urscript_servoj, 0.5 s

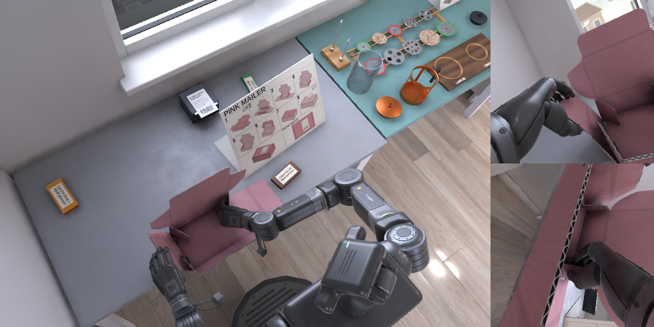R joints 53 20 -87 104 2 -68 15, 460 22 22, 60 -32 -74, 43 90 -3, 0, tips 13 44 122, 21 56 124, 4 55 124, -12 55 120, -27 54 109. L joints -27 23 13 133 29 -22 11, 394 280 134, 71 -22 -67, -70 -8 -71, 61, tips 11 -8 124, 21 -82 125, 5 -87 125, -13 -82 122, -27 -82 110. Torso joints 297. Base. Camera 42 316 1428, 34 -28 -89, -56 -83 5
servoj([0.9181, 0.3407, -1.5207, 1.8224, 0.0300, -1.1886, 0.2672]) # right
rq_move(255) # right
set_thumb([0.013, 0.044, 0.122]) # right
set_index([0.021, 0.056, 0.124]) # right
set_middle([0.004, 0.055, 0.124]) # right
set_ring([-0.012, 0.055, 0.120]) # right
set_little([-0.027, 0.054, 0.109]) # right
servoj([-0.4728, 0.4072, 0.2304, 2.3276, 0.4984, -0.3781, 0.1975]) # left
rq_move(92) # left
set_thumb([0.011, -0.008, 0.124]) # left
set_index([0.021, -0.082, 0.125]) # left
set_middle([0.005, -0.087, 0.125]) # left
set_ring([-0.013, -0.082, 0.122]) # left
set_little([-0.027, -0.082, 0.110]) # left
set_torso([0.297])
set_base([0.000, 0.000, 0.0000])

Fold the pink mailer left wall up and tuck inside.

servoj([0.9143, 0.3405, -1.5287, 1.8231, 0.0450, -1.1954, 0.2609]) # right
set_thumb([0.020, 0.072, 0.106]) # right
set_index([0.020, 0.039, 0.117]) # right
set_middle([0.004, 0.049, 0.120]) # right
servoj([-0.5276, 0.5710, 0.2525, 2.2563, 0.6212, -0.1754, 0.2079]) # left
rq_move(63) # left
set_thumb([0.015, -0.002, 0.124]) # left
set_index([0.021, -0.090, 0.125]) # left
set_middle([0.004, -0.090, 0.125]) # left
set_ring([-0.013, -0.090, 0.122]) # left
set_little([-0.027, -0.090, 0.109]) # left
set_base([0.000, 0.000, 0.0002])
